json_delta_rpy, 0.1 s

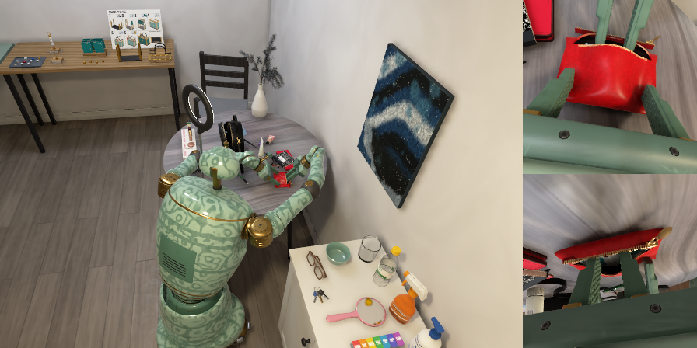R 690 -128 27, -33 53 -78, -84 -54 -1, 23. L 654 -77 20, 42 -65 -64, -84 -54 -1, 79. Base. Camera -612 -643 1306, 65 34 -68, 51 -86 5

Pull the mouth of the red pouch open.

{"right": {"position": {"x": -1.4, "y": 2.0, "z": 1.7}, "rotation": {"roll": 1.2, "pitch": 0.7, "yaw": 0.1}, "grip": 0.24}, "left": {"rotation": {"roll": 0.1, "pitch": -0.1, "yaw": 0.0}, "grip": 0.86}}
